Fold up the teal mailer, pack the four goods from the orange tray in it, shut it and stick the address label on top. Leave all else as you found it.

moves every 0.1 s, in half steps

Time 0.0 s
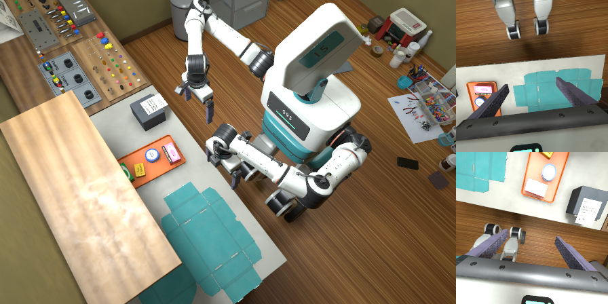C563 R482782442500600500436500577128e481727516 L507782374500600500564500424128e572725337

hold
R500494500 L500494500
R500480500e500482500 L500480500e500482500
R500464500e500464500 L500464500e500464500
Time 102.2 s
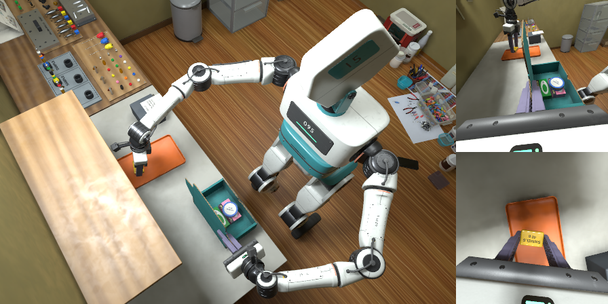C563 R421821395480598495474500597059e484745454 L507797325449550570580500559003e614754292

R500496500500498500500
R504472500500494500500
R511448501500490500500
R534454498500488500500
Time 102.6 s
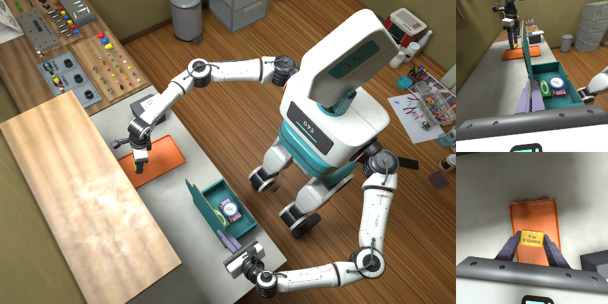C563 R422815395480598494470500595059e484743456 L507797325449550570580500559003e614754292

R560470495501488498500e501474545
R588486496501488498500
R614494494499488497500
R625498493499486497500
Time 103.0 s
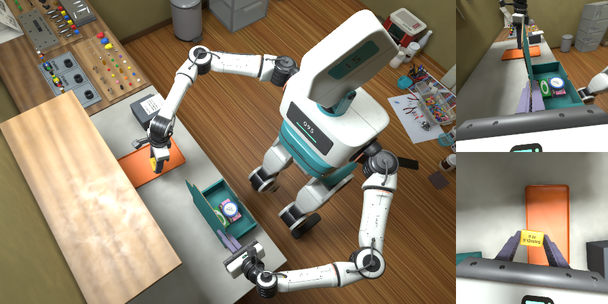C563 R444811394481598491460500592059e484739468 L507797325449550570580500559003e614754292

R625500493501486498500
R623502492501488498500
R621502489501488498500
R615500473501488498500
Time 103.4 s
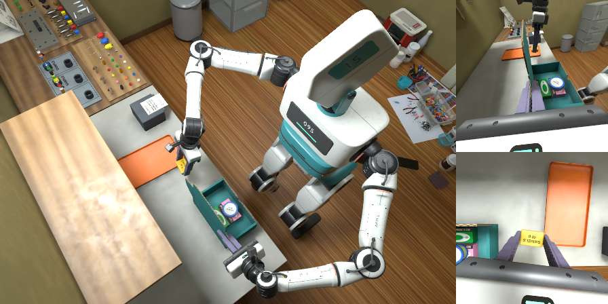C563 R471810391481598490451500587059e484738473 L507797325449550570580500559003e614754292

R605500457501488498500
R593502436501488498500e495492431
R583502418499488497500e499494409
R578500406499488497500e505494401
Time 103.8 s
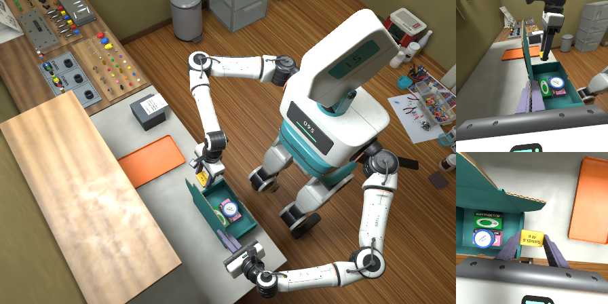C563 R491811376483598489443500582059e484736459 L507797325449550570580500559003e614754292

R573500402498490499500
R563498400
R552500401
R532500409
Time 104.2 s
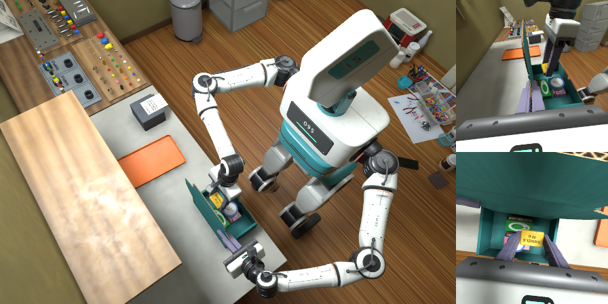C563 R504811354484598488441500581059e489736435 L507797325449550570580500559003e614754292

R513502422
R501510447
R497522470
R497540488
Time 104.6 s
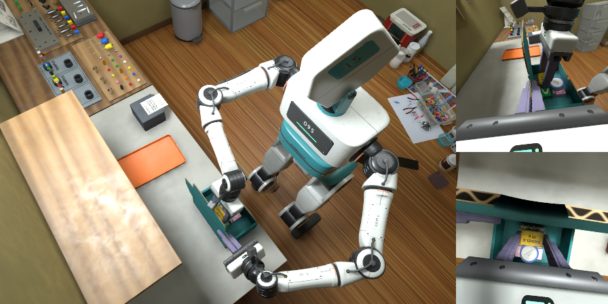C563 R505813344484598488441500581059e494739423 L507797325449550570580500559003e614754292

R496552498
R497544501
R500528500500500500512
R502514501
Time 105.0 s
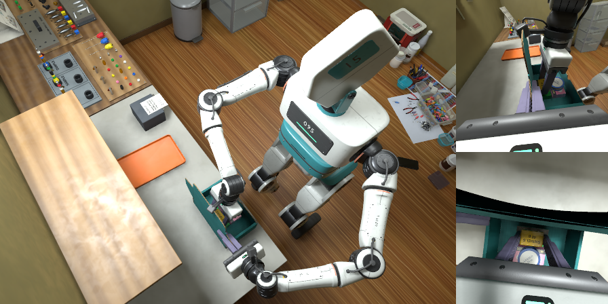C563 R505823344484598488441500581059e494744423 L507797325449550570580500559003e614754292

hold
hold
hold
hold
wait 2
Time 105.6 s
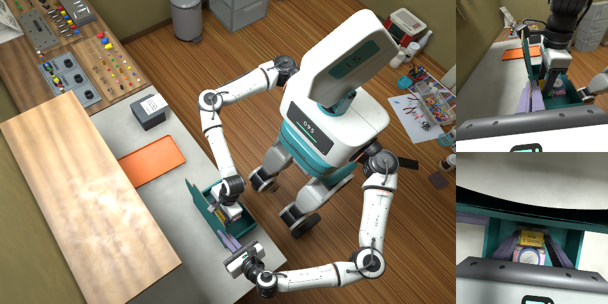C563 R505823344484598488441500581071e494744423 L507797325449550570580500559003e614754292

R498458499
R497418501
R500426504
R499456511
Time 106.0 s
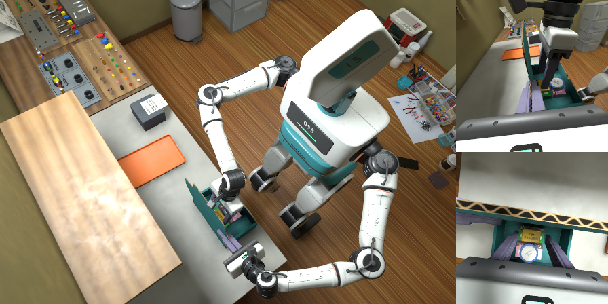C563 R505810344484598487441500581071e494737424 L507797325449550570580500559003e614754292

R492476531
R487484556500500500460
R483488576497504496460
R479492590491512491460
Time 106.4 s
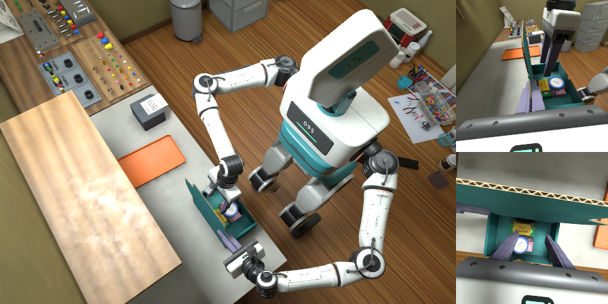C563 R502806355484598486442502581071e489735435 L507797325449550570580500559003e614754292

R477494595481526480500
R476494593472538467500
R470492581470542461463
R463486569471542458500
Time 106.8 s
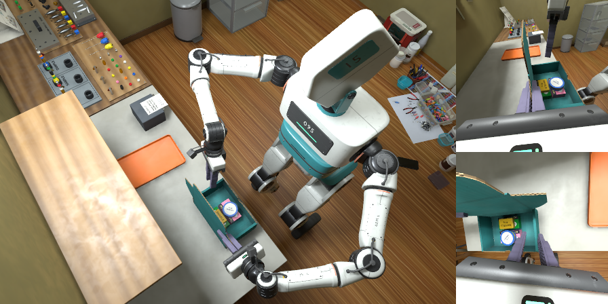C563 R496804375499595469467529590031e484740470 L507797325449550570580500559003e614754292

R447480559475542455500
R436476551479540452500
R434476537480538448500e524506567
R435476520483538448500e516510536
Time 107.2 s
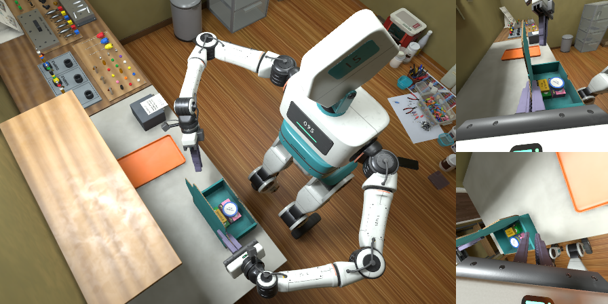C563 R483799386521584450511549586015e490744493 L507797325449550570580500559003e614754292

R439474502486536447500e504518506
R442478486486532445500e493518481
R441476465488528441500e482520449
R441474452491526440500
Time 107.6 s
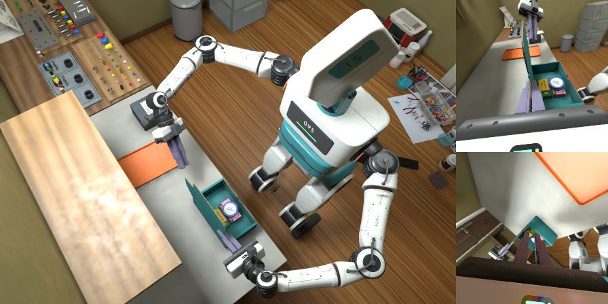C563 R470794384539565434552543574015e488748488 L507797325449550569580500559003e614754292

R454480452494524439500
R473488458496522438500
R495494460499516442500
R512500461500512449500
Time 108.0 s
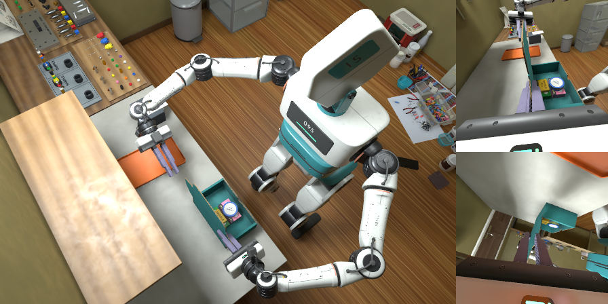C563 R464790374553541426577514563015e485755471 L507797325449550570580500559003e614754292

R513502473498508466500
R505502489499504484500
R502500496501502494500
R501500498
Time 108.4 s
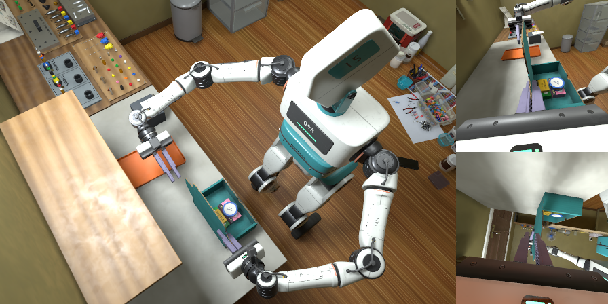C563 R466791370557531424580500560015e485759468 L507797325449550570580500559003e614754292

hold
R500500500500500500500
R500500500
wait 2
R511506485
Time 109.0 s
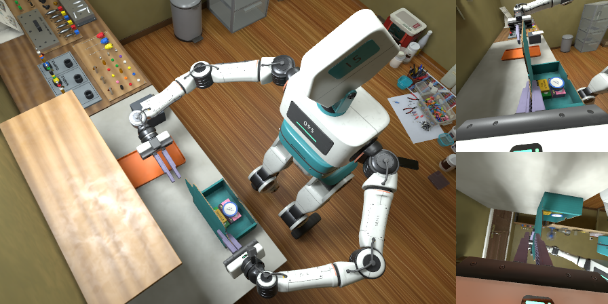C563 R466791370557531424580500560015e485759468 L507797325449550570580500559003e614754292

R523510471
R528510465
R529510467500500500525
R533508487
